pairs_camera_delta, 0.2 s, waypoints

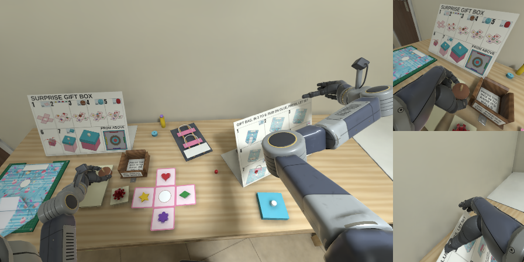R 459 -157 670, -50 -8 86, 79 -45 42, 96, tips 15 -12 123, 21 106 124, 4 106 125, -13 107 122, -28 104 102. L -378 171 697, 38 12 92, 81 43 -40, 26, tips 15 -18 124, 15 -73 125, 6 -45 62, -10 -42 56, -22 -41 51. Base. Camera 1471, 0 -69 -73

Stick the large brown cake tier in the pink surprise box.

R: position x=+0 y=+0 z=+1 rotation rx=+0.0 ry=+0.0 rz=+0.1 thumb thumb_x=+0 thumb_y=+0 thumb_z=+0 index index_x=+0 index_y=+0 index_z=+0 | L: position x=+45 y=+6 z=-11 rotation rx=-0.1 ry=+4.1 rz=+4.3 grip=-15 thumb thumb_x=+1 thumb_y=-21 thumb_z=-5 index index_x=+3 index_y=+23 index_z=-6 middle middle_x=+0 middle_y=+0 middle_z=+0 ring ring_x=-1 ring_y=+0 ring_z=+1 little little_x=+0 little_y=+0 little_z=+0 | base forward=+0 left=+0 turn_left=+0.0
